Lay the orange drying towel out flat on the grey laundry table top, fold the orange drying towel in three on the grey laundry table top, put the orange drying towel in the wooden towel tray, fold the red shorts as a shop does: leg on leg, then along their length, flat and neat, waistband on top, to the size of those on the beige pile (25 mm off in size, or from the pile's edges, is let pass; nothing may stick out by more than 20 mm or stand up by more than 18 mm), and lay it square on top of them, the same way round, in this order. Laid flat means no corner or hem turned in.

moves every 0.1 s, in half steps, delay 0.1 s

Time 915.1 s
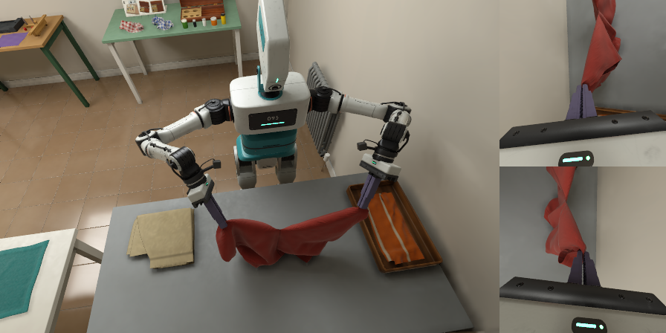C555 R470701329542578453501448415004e392681407 L589701344472578444479552583002e644682438

R494544550512498502500e478504529 L494546550512502504500
R494544550512498500500 L493546552512504504500
R494546550512496500500 L494544550512504504500
R492546549512496500500 L494544550512504502500
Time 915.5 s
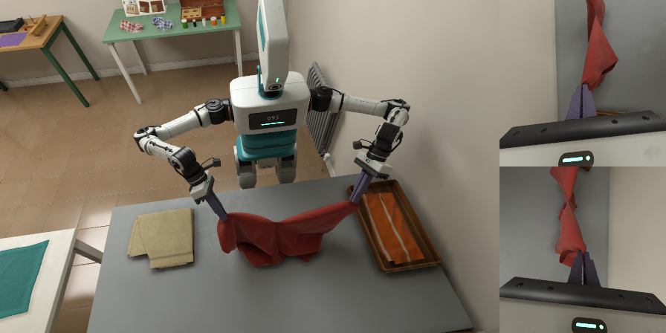C555 R469710338542581459502454411004e388682412 L588710354470581450480546587002e647684444

R494544550512496500500 L494544550512504502500
R494544550512496500500 L494544550512502504500
R494544550514498500500 L494546548512502504500
R494544548514498500500 L494546548512504504500
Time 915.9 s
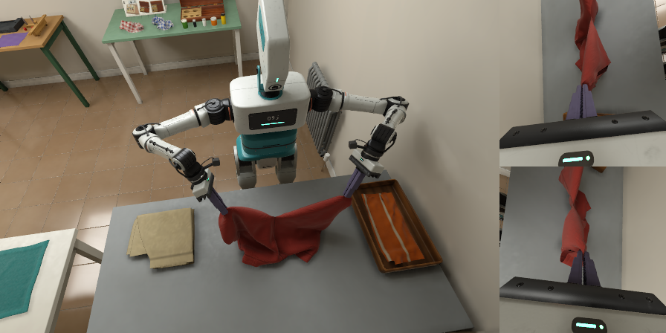C555 R467721351543585469505463407004e384685420 L586721366467585459480537591002e649686453

R494546548512496500500 L494546550514504504500
R494546550512496500500 L494544550512502504500
R492544549512498500500 L494544550512502504500
R492544549512498500500 L494544550512504504500
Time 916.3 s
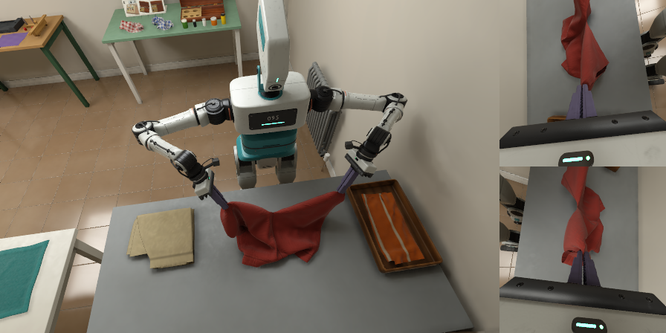C555 R466730360544587476506471405004e382686424 L585730375464587466481529594002e650687458

R494544550512496500500 L494544548512504504500
R494544548512496500500 L494546548512502504500
R494542546512496500500 L494544546512502504500
R494540544510498499500 L494540544510504503500
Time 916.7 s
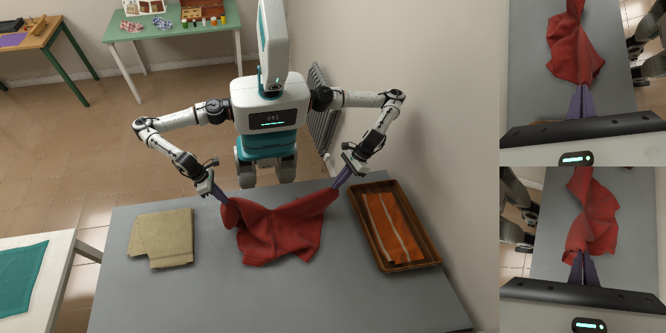C555 R464741372545588486509480402004e379686432 L583741387461589475483519597002e651687467

R495540542510498499500 L495538542510504503500
R495538542510498499500 L495538542510502503500
R495538542510498499500 L495540542510502503500
R495538540508498499500 L497540542508502503500
